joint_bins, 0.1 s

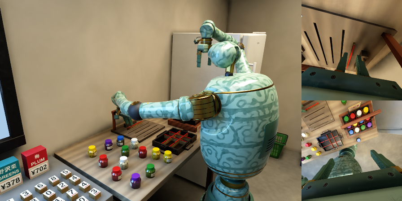R joints 147 40 -85 105 -100 145 -161, 332 -169 451, 0 0 -100, 0 -100 0, 110. L joints 84 24 -74 50 121 -90 -35, 655 169 61, 6 -40 -91, 99 14 0, 26. Torso joints 282. Base. Camera -373 994 642, 67 -67 -31, -70 -71 1

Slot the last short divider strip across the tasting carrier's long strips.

128 128 128 128 128 128 128 255 125 127 129 126 126 131 124 61 128 128 128 128
